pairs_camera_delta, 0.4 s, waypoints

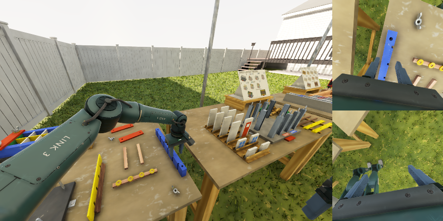R 403 248 255, 0 89 45, 99 8 -15, 110. L 53 224 589, -1 90 44, -91 18 -38, 45. Base. Head 9 26. Camera 552, 0 -90 -44

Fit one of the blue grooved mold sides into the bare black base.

R: position x=+0 y=+0 z=+0 | L: position x=-5 y=+7 z=+31 | base forward=-1 left=+0 turn_left=+0.0
